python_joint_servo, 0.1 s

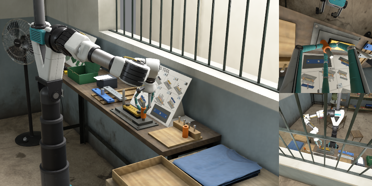R joints 41 77 -61 130 77 -64 -19, 430 -272 94, 10 31 -94, 35 88 33, 24, tips 0 -16 198, 17 11 199, -16 10 199. Torso joints 477. Base. Camera -883 -1799 916, 60 72 -34, 77 -64 1
arm.servo_j([0.722, 1.344, -1.067, 2.264, 1.351, -1.123, -0.336])
arm.gripper.move(0.024)
arm.move_thumb(0.000, -0.016, 0.198)
arm.move_index(0.017, 0.011, 0.199)
arm.move_middle(-0.016, 0.010, 0.199)
torso.move(0.477)
base.move(0.000, 0.000, 0.000)

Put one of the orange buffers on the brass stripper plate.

arm.servo_j([0.704, 1.332, -1.094, 2.245, 1.316, -1.093, -0.338])
arm.gripper.move(0.010)
arm.move_thumb(0.000, -0.001, 0.193)
arm.move_index(-0.009, -0.001, 0.188)
arm.move_middle(0.010, -0.001, 0.189)
